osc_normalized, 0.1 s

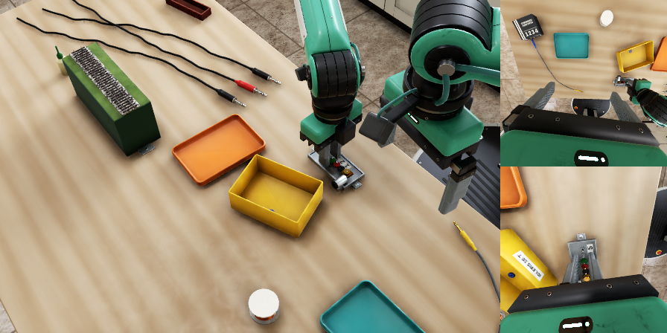R 608 -29 19, -1 1 -100, -98 -20 1, 19. L 667 233 308, 0 0 -100, 0 -100 0, 110. Camera 1021 541 886, -25 -57 -79, -88 47 -7

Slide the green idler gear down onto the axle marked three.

[0.000, 0.000, 0.043, 0.000, 0.000, 0.000, 0.50, 0.000, 0.000, 0.000, 0.000, 0.000, 0.000, -1.00]
